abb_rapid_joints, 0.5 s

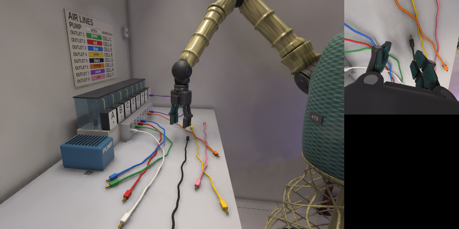R joints 144 23 19 118 -49 -41 -9, 653 -211 90, 1 -1 -100, -78 62 -1, 60. Torso joints 528. Base. Camera 689 629 379, 0 -96 -29, -100 0 1
MoveAbsJ [143.8,23.1,18.7,117.7,-48.7,-41.1,-8.5], vmax, fine, tool0;
g_MoveTo 60.1;
Set_torso [528.4];
Set_base [0.0,0.0,0.0];

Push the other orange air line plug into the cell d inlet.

MoveAbsJ [143.3,22.5,27.4,127.6,-57.4,-40.1,-26.2], vmax, fine, tool0;
